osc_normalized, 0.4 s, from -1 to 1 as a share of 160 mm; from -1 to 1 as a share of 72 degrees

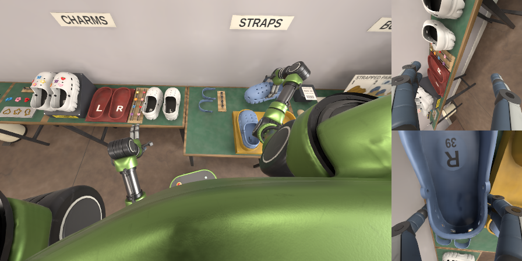R 555 -620 929, 8 11 -99, -99 13 -7, 92, tips 0 -53 145, 12 54 147, -12 57 147. L 414 221 935, 75 0 -66, -66 0 -75, 126, tips 0 75 145, 12 -74 147, -12 -74 147. Base. Camera 90 -17 1620, 39 -10 -92, -25 -97 0

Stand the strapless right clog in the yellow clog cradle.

[-0.049, -0.105, 0.187, -0.373, -0.047, 0.400, -0.23, 0.000, 0.000, 0.000, 0.000, 0.000, 0.000, 0.000, 0.000, 0.000, 0.000, 0.000, 0.000, 0.000, 0.000, 0.000, -1.00, 0.000, 0.000, 0.000, 0.000, 0.000, 0.000, 0.000, 0.000, 0.000, 0.000, 0.000, 0.000]
